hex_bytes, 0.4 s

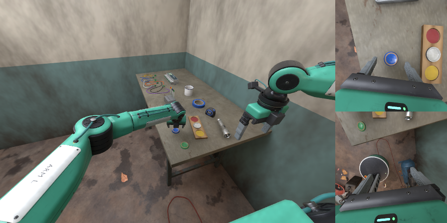R 305 331 304, 0 100 0, 96 0 27, 110. L 52 567 579, 3 92 40, 100 -1 -4, 81. Camera 1444, 0 61 79, 100 0 0

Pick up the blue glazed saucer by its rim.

80080080080080080000081080C978800800800438
